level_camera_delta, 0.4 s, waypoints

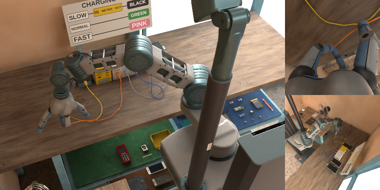R -315 1074 829, -11 99 -7, 48 -1 -87, 0, tips 0 -5 155, 100 0 154, 0 8 156, -100 0 155. Base. Camera 1123, 0 74 68, 100 0 0

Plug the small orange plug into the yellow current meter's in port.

R497494539499541503500t500525481i498500501m500462466r502500501 B500500500
